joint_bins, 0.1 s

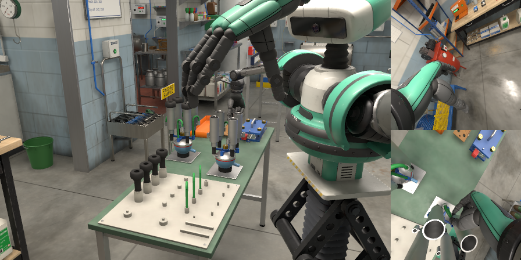R joints 88 116 -104 68 99 -73 73, 130 -738 242, 35 50 -79, -41 -67 -61, 4, tips 15 33 125, 16 60 126, 7 44 68, -10 41 61, -21 40 55. L joints 16 114 20 89 112 -87 7, 382 458 669, 0 1 -100, -100 0 0, 96, tips 15 12 123, 21 -106 124, 4 -106 125, -13 -107 122, -28 -104 102. Torso joints 386. Base. Camera 486 902 780, -11 -94 -34, -99 11 -1

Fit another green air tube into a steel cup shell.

125 132 140 129 127 120 132 15 128 128 128 127 129 128 128 128 128 128 127 129 128 128 128 128 128 128 128 128 128 128 255 128 128 128 128 128 128 128 128 128 128 128 128 128 128 128 128 128 128 128
